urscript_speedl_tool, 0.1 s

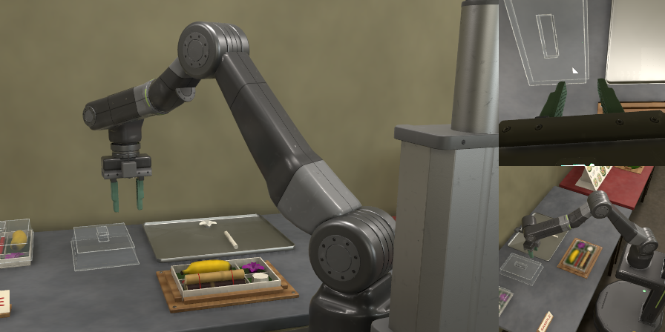R -286 369 1290, 1 100 0, 93 -1 37, 45. Base. Camera 504, 0 20 98, 100 -2 0

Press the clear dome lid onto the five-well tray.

speedl(in_tool([0.173, -0.152, -0.010, -0.03, -0.05, 0.09]), a=5)
rq_move(151)
set_base([0.000, 0.000, 0.00])
